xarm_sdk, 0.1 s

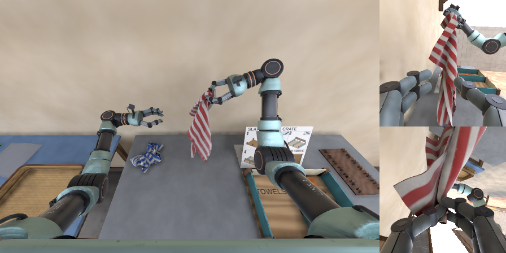R 573 -76 548, -6 92 -39, -88 -24 -41, 0, tips 0 -4 142, 12 7 144, -12 7 144. L 592 152 409, 9 -100 -1, -100 -9 0, 34, tips 0 26 146, 12 -25 147, -12 -25 147. Base. Head 0 48. Camera 132 0 852, 67 0 -74, 0 -100 0
right.set_servo_cartesian([573.0, -76.1, 548.4, -133.8, 55.5, -34.3])
right.set_gripper_position(0)
right.move_thumb(0.0, -3.5, 141.5)
right.move_index(11.5, 6.7, 144.2)
right.move_middle(-11.5, 7.3, 144.4)
left.set_servo_cartesian([592.4, 151.9, 409.0, 175.8, -89.5, -80.7])
left.set_gripper_position(231)
left.move_thumb(0.0, 26.1, 145.5)
left.move_index(11.5, -25.0, 146.5)
left.move_middle(-11.5, -25.4, 146.6)
base.move(0.0, 0.0, 0.0)
head.move(0.0, 48.0)

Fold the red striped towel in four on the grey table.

right.set_servo_cartesian([571.2, -76.8, 548.9, -133.2, 55.4, -33.0])
right.move_thumb(0.0, 15.7, 128.9)
right.move_index(11.5, -9.6, 135.2)
right.move_middle(-11.5, -10.7, 136.0)
left.set_servo_cartesian([590.2, 152.4, 409.8, 122.2, -89.9, -27.5])
left.set_gripper_position(233)
left.move_thumb(0.0, 26.3, 145.0)
left.move_index(11.5, -25.6, 147.3)
left.move_middle(-11.5, -25.5, 147.3)
